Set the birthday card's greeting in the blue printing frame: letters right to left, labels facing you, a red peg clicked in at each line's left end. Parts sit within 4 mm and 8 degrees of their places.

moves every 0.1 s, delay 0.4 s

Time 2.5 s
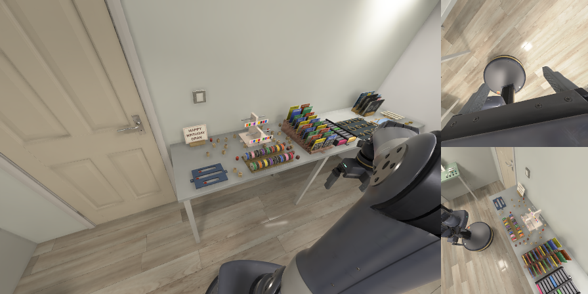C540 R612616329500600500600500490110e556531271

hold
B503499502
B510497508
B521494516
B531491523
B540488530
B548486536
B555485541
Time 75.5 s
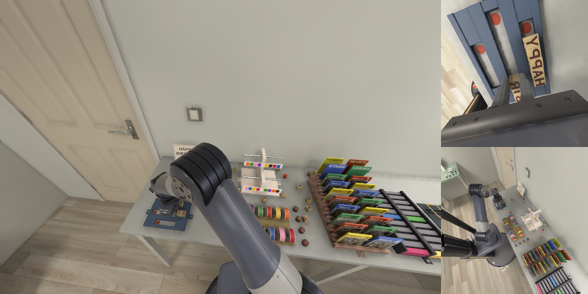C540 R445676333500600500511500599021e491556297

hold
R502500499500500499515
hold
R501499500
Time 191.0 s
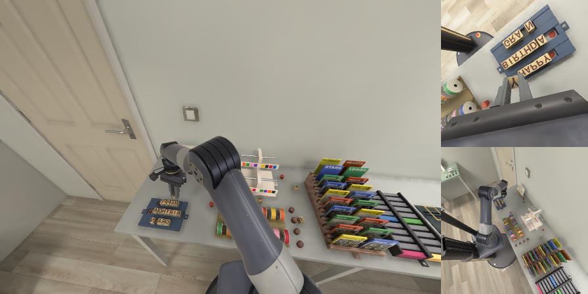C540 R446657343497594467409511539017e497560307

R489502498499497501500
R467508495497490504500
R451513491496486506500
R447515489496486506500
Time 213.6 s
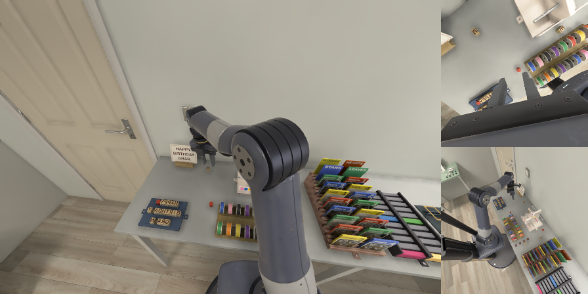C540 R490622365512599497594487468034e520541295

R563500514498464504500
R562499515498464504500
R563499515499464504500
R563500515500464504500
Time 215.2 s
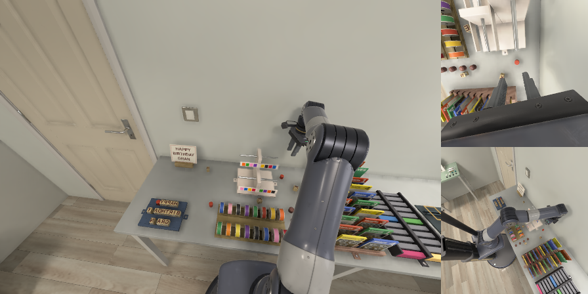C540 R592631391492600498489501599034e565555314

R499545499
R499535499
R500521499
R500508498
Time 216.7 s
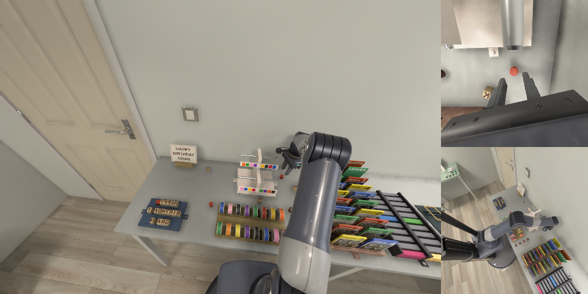C540 R593668391491600499485500599034e570567324

R498518498
R497522499
R498521499
R498516499
R499510498
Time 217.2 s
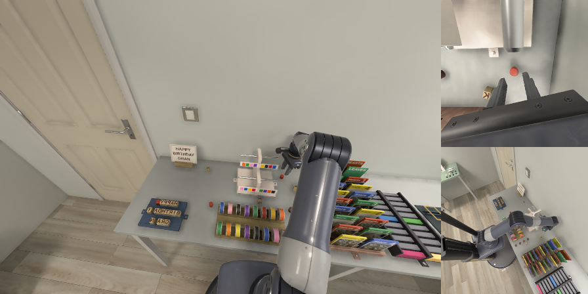C540 R593669391491600499485500599034e570568324

hold
R500500499
hold
hold
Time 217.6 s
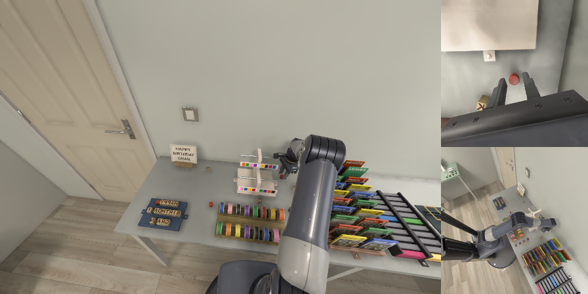C540 R592678391491600499485500599034e571572327

R500499499500500500466
hold
hold
hold
hold
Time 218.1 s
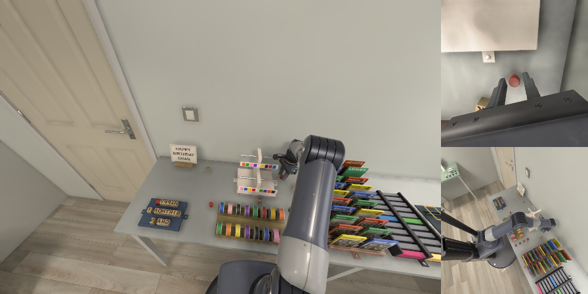C540 R592679391491600499485500599034e571572327

hold
R500497500
R501494500499500500500
R502486499
R502475498498500500500
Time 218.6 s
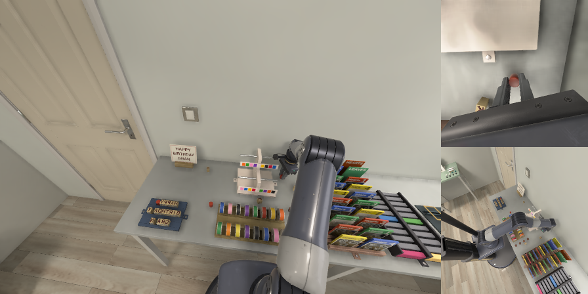C540 R592679391491600499485500599020e571572327

R502464498497500500500
R500458498496499500500
R498453497496499501500
R496452496496499501500
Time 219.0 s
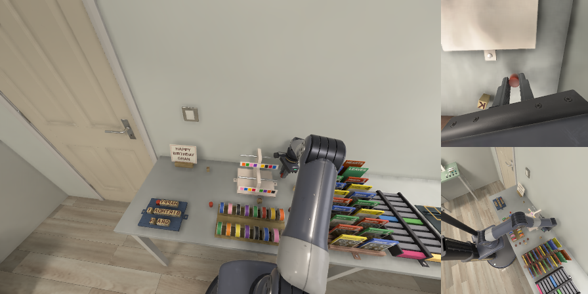C540 R593675391491600497485501599020e571571326

R493451495497499501500
R490451495497499501500
R486451493497499501500
R482452492498500501500
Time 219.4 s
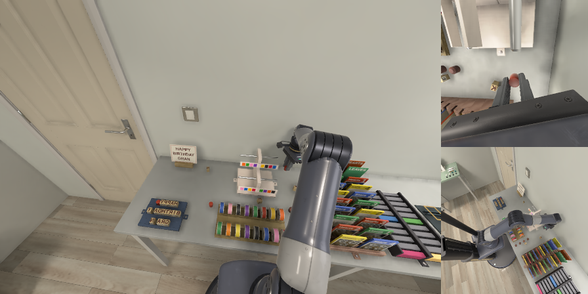C540 R592656390491599492485507599020e569566323

R473456490498500501500
R462463489499500501500
R451474487500501501500
R444487485500502501500
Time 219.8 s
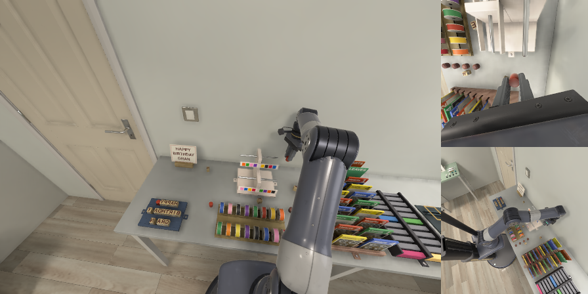C540 R587635388490599488483511598020e565559318

R442498485501502500500
R444506486501502499500
R445510486502503500500
R446513486502503500500
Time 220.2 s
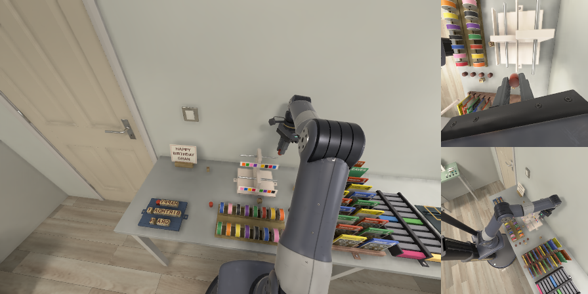C540 R570621383489599487484511598020e557550311

R445514485502503500500
R444515485501503500500
R444515484501503500500
R444515484502503500500
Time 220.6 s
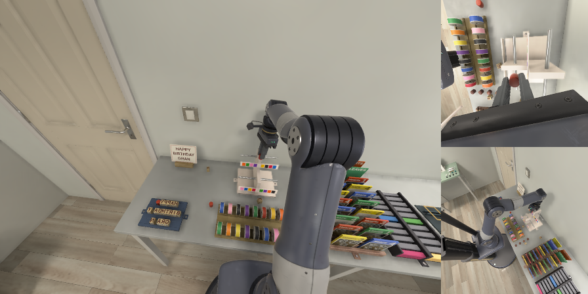C540 R545624377489599489488509599020e547543303

R444515483502503500500
R444515483501503500500
R443514483501503500500
R444514484501502500500
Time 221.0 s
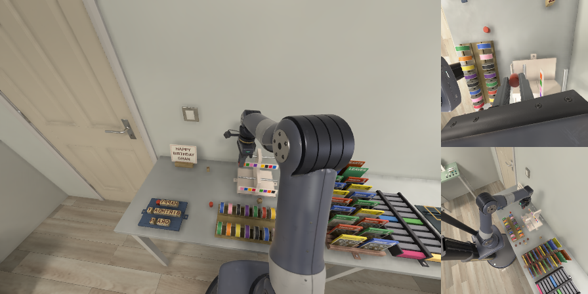C540 R520631370490599492492507599020e538540299

R444514484501502501500
R444515484501503501500
R444514484501503501500
R443515483501502501500
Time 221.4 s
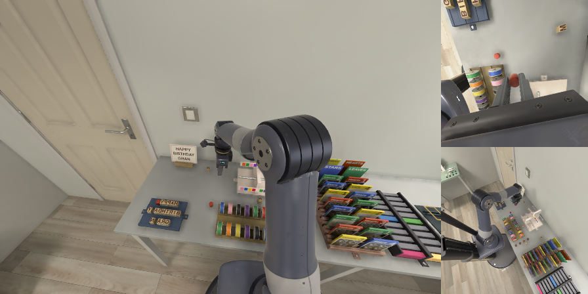C540 R496638363491599494497506600020e528540296

R444515483502502501500
R444515484502503501500
R445516484501503501500
R445517483501503500500
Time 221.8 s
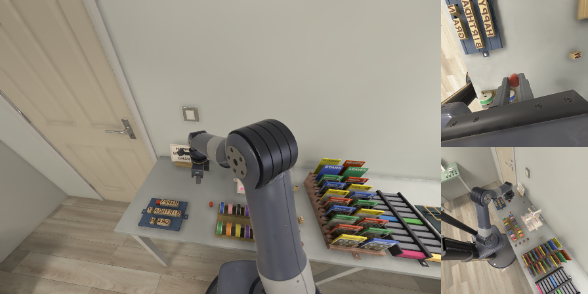C540 R471645356490599496501504600020e517543297

R446517483
R445518482501502501500
R448520483501503501500
R449521483501503500500
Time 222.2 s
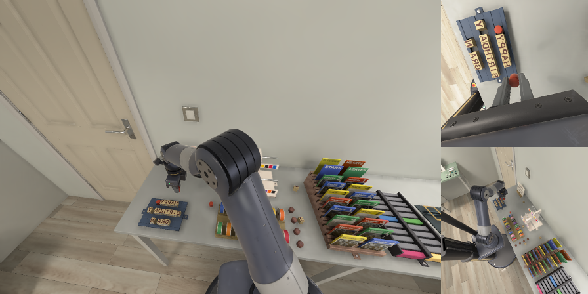C540 R446652349490599498505502600020e504549297

R455520486501503499500
R464518488
R476514492500501500500
R488508496500501500500
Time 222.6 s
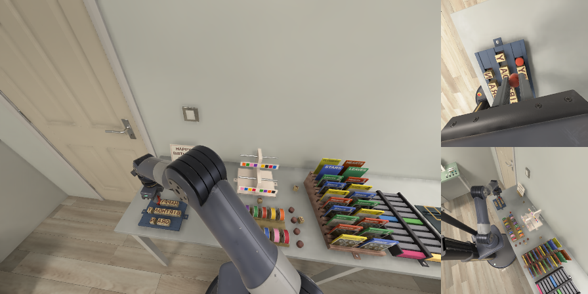C540 R423661341490600500509501600020e489559297

R496503499
hold
hold
hold
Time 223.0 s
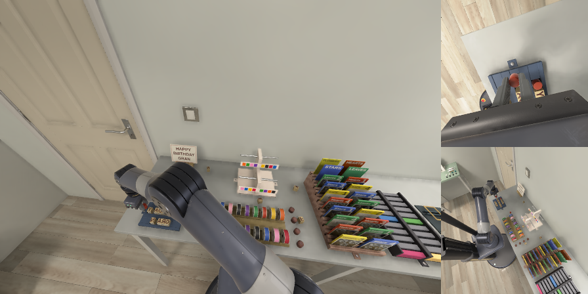C540 R409668337492600501512500599020e478570296

hold
hold
hold
R502499500
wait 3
R500505500
R500511500
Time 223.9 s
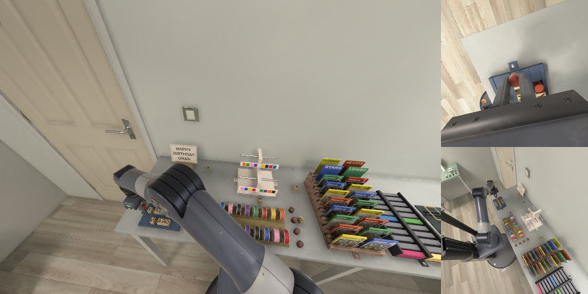C540 R408669337492600501512500599020e477571296

R501512500
R501509500
R502505499
R504501499
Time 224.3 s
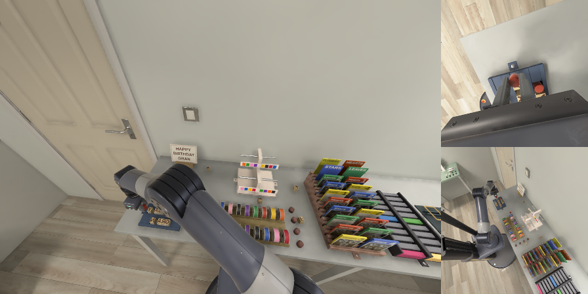C540 R408670337492600501512500599020e477572297

R506499499
R508499499
R509499498
R509499498
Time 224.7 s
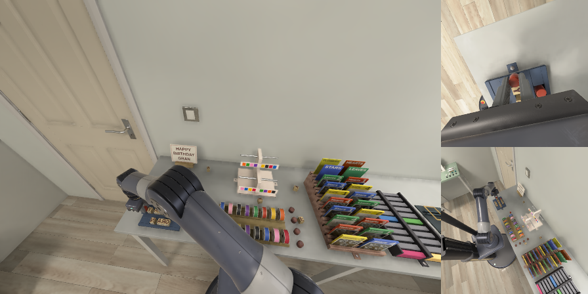C540 R408674337492600501512500599020e476574297

R507499499
R506499499
hold
R501500500
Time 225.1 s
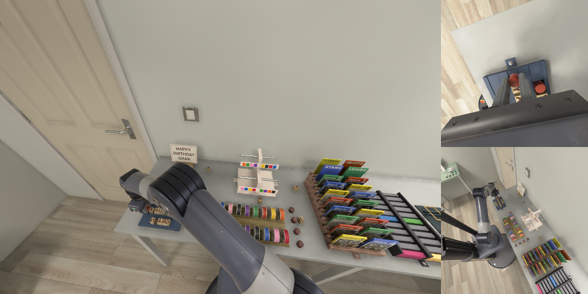C540 R411674337491600501512500599020e477572297

R500503500
R500505500
R500505499
R500505499
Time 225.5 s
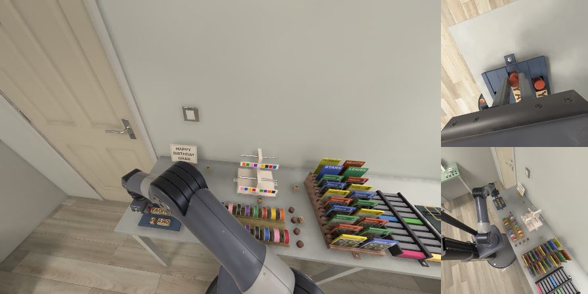C540 R413674337492600501512500599020e478570297

R500507499
R500510499
R500513499
R500515499
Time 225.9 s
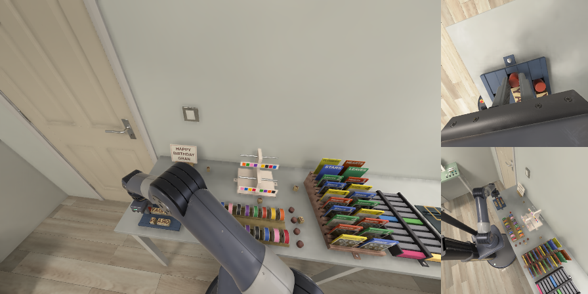C540 R413676337492600501512500599020e478571297

hold
hold
hold
R501506499
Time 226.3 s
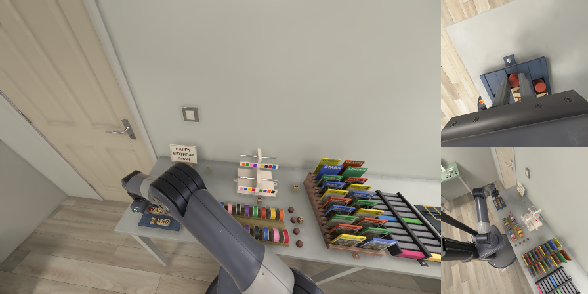C540 R412676337492600501512500599020e477572298

R501501499
R501499499
R501498499
hold
hold
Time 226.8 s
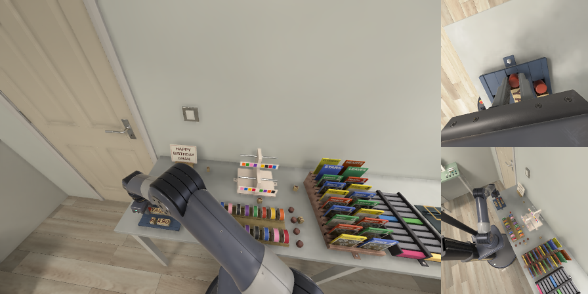C540 R412677337492600501512500599020e477572298

hold
R500498499500500500514
hold
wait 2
R501496500
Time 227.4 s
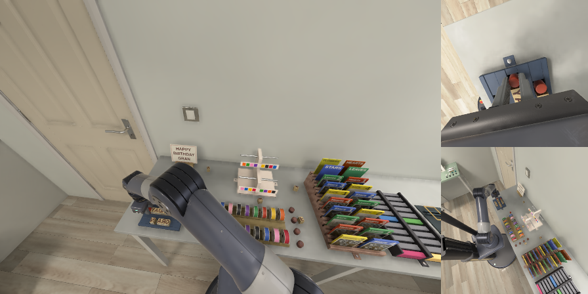C540 R413677337492600501512500599020e477572297

R501491500
R504486500
R510482500
R524483502
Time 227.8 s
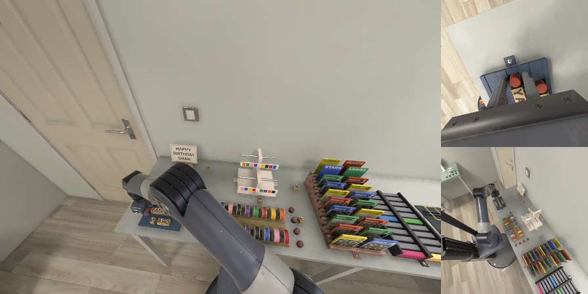C540 R413676336492600501512500599034e477572297

R541491504500500499500
R554497506500500498500
R561499507499500498500
R563499507499500498500
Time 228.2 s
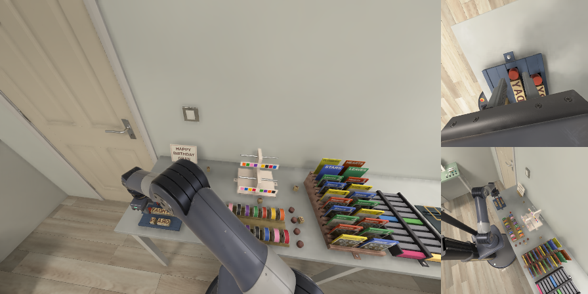C540 R415670337492600501512500599034e480568297

R564500507500500497500
R565500507500500497500
R564499506500500497500
R563499506
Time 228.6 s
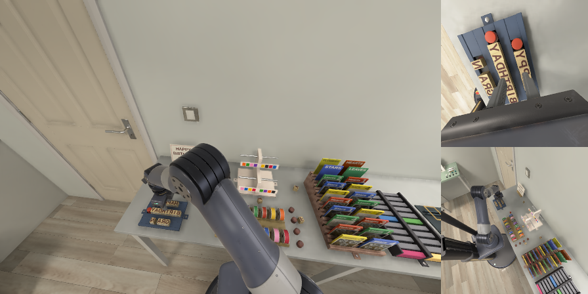C540 R439669340494600500512500599034e491557297

R562499507499499498500
R555500506499499497500
R540502504
R523510502
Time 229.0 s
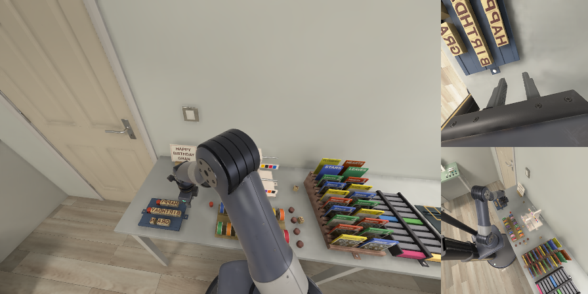C540 R466669343497600500512500599034e504549299

R511521501
R503524500
R500518500
R500510499
